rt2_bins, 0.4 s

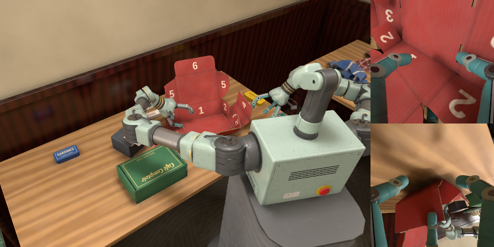R 472 -99 875, 4 59 -81, -58 67 46, 85, tips 0 -51 146, 44 25 147, -44 25 147. L 575 255 827, 10 -74 -66, -65 45 -61, 71, tips 0 51 147, 39 -23 147, -30 -17 145. Base. Camera -541 458 1796, 73 -14 -67, -18 -98 0

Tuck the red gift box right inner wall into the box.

0 135 138 171 101 111 105 102 128 128 128 128 128 128 128 128 128 123 127 130 131 105 126 107 128 128 128 128 128 128 128 128 128 128 128 128
